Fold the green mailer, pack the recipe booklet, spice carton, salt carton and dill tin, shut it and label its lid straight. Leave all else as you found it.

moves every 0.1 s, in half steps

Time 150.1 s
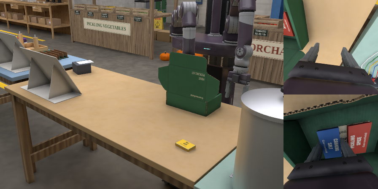C521 R563658640500600500576500435057e563535661 L614634588488598487574500432073e625512621

hold
R499500502
L501498503
R499480502 L497502479501500498500
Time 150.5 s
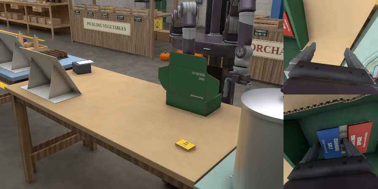C521 R563658640500600500576500435076e563535661 L614634588488598487574500432094e625512621

R502448501499500502500e501484503 L489510438504500495500e482516434
R497424501e505468509 L479520407508500493500e474534422
R484408510497502503500 L465526394511498490500e469556439
R467402529494502504500 L453526392509498489500e462578454
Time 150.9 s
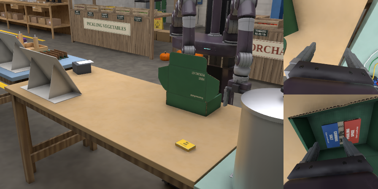C521 R561641641499600498575500434076e563522666 L608639567494600495574501433094e620519607

R441424552494502504500 L446524392508498488500e460596457
R421454571495500502500 L449522401507500490500e466602464
R411476578496500500500 L468512441504500495500
R409488579496500500500
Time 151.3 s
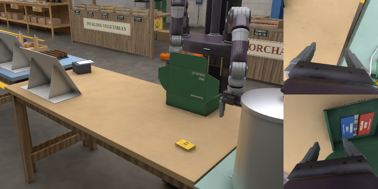C521 R544633655498600493575497434076e551508675 L600643551500600501574501433094e613538600

R410496582497502503500 L498496499497500501500
R409500583497502505500
R405502582498500508500
R403506581498500508500
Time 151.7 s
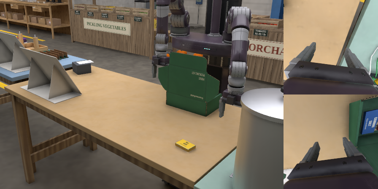C521 R525633672495599490575497434076e534507683 L600643551500600500574500433094e613538600

R406508584500502509500
R407506583500502509500
R408504585502502510500
R408502585502502510500
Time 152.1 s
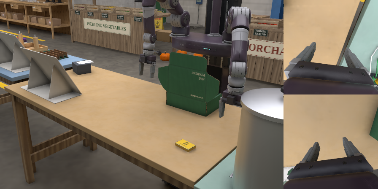C521 R505635689490599490574501433076e516508696 L600643551500600500574500433094e613538600

R409496583499502506500
R417492576497502503500 L501498503
R449494549
hold
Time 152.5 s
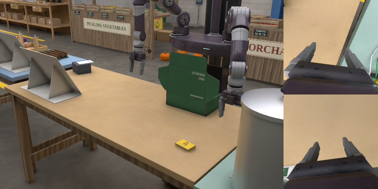C521 R492634701489599488574500432076e506508711 L600643551500600500574500433094e613538600

R497496501501500503500
hold
R499498502
hold
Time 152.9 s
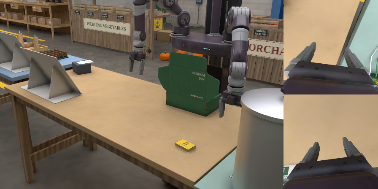C521 R491634701488599488574501432076e506508711 L600643551500600500574500433094e613538600

L500496504
hold
hold
hold
B504503495
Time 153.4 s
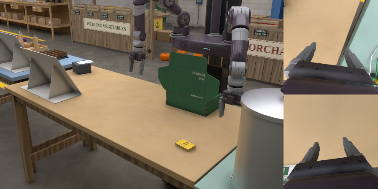C521 R491634701488599488574501432076e506508711 L600643551500600500574500433094e613537600

B514509483
B527517467
B538524453
B546528444
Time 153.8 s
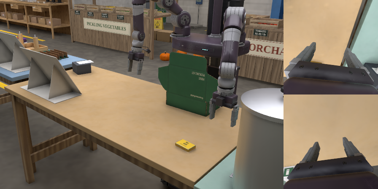C521 R488633700487599489567501426076e503508708 L583642541499600499568500427094e600538588

B548529442
B544527446
B536522455
B525515468
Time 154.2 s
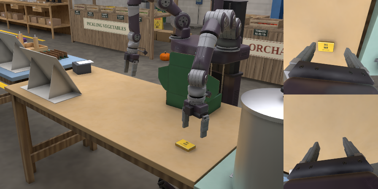C521 R481634697486599492555501416076e498508704 L550643525500600500556500417094e575537570

B512507485
L506494507
hold
hold
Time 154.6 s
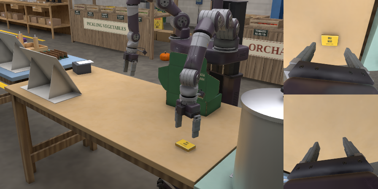C521 R481633698485599492552501415076e497508704 L545642524500600500553500415094e571537567

hold
hold
hold
hold
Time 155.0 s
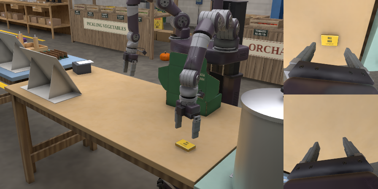C521 R480634697485599492553501415076e497508703 L544643523500600500553500415094e571538567

hold
hold
L500534509500484500500
L500564513501472498500
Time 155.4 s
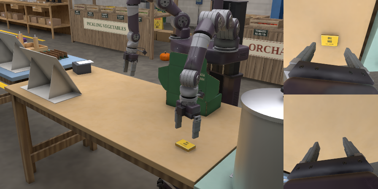C521 R480634698485599492553501415076e497508704 L545645524500600500557500418094e570539567

L501548512501480498500
L500514504
L501500503499498502500
hold
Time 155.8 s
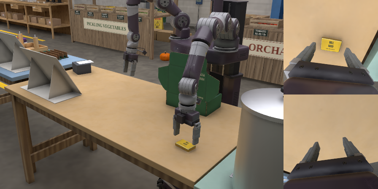C521 R480634697485599492553501415076e497508704 L544652525500600500565500424094e569544567

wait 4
L502498501
hold
L500498500
hold
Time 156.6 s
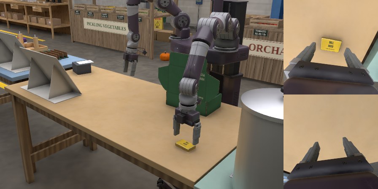C521 R480634697485599492553501415076e497508704 L544652525500600500565500424094e570545567

hold
L503516499
L501536498500498500500
L501542498
